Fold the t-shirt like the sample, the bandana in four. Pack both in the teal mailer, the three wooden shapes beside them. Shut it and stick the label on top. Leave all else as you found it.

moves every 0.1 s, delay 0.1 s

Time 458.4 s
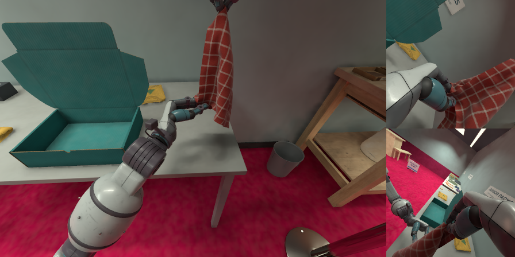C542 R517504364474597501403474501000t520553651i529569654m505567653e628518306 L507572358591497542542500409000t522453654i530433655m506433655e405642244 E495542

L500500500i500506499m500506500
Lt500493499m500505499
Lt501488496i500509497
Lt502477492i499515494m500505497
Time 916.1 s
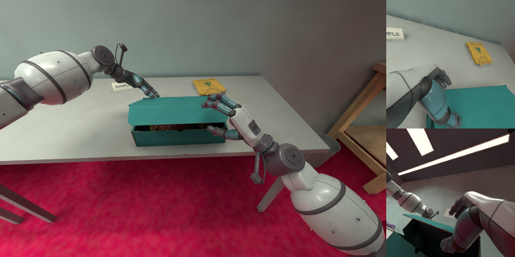C542 R510577348428526564481403517073t521511653i530605655m506605654e632625237 L451594413573560468505448415090t522498653i530388654m506387655e376552298 E495542

R456501493500511500500e494494537 L500501500
R456502494499512499500t500501500i500499500e484499540 Lt498496501
R458501495497513498500t500504500i500498500m500499500e476503542
R460501496495514497500t500502500i500499500m500499500e465509541
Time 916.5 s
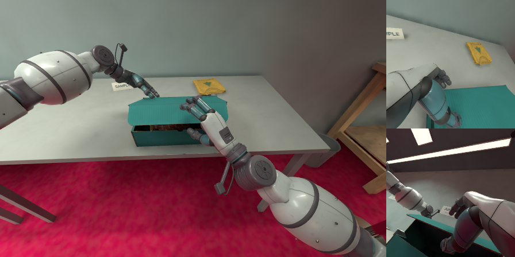C542 R492578345439527575484404521072t521511653i530604655m506604654e626625253 L451594413573560468505448415089t522497653i530388654m506387655e375552298 E495542

R461501496494515497500t500503500i500499500m500499500e454515537
R461502497494515496500t500501500m500498500e443521530 Lt498497500
R462502497493514496500e435524524
R464501498493514496500i500499500
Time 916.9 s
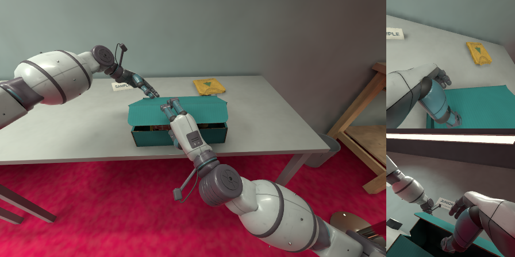C542 R477579344457536583485407532068t521514653i530603655m506603655e603634265 L451595413573560468505448415088t521496654i530388654m506387655e375552298 E495542

R466501499494515497500
R468501500494514497500i500499500m500499500
R474502500495511497500
R483501500497508498500 Lt498498499
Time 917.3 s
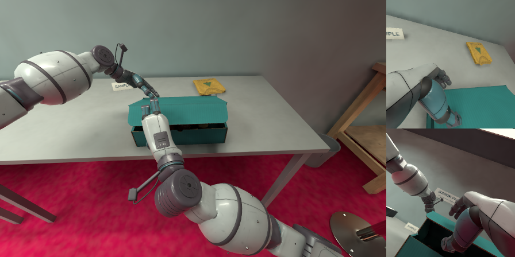C542 R464580343475545586489411543067t521514653i530602655m506602655e576641270 L451594413573560468505448415088t521496654i530388654m506387655e376552298 E495542

R492500501498505499500
Lt498499499
R500500500 Lt498499500
hold
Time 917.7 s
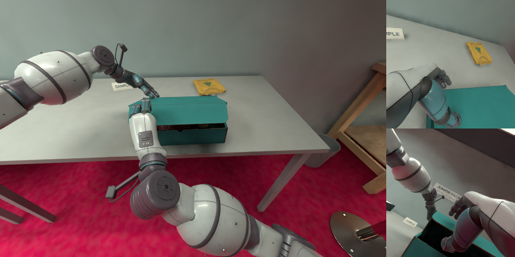C542 R461580344481547586490412546067t521514653i530602655m506601655e570642270 L451595413573560468505448415088t521496653i530388654m506387655e375552298 E495542

R500501500t500501500i500498500m500499500
R500502500t500503500 Lt498499500
R500505499t500501500i500499500
R500506499t500501500i500499500 Lt498500500
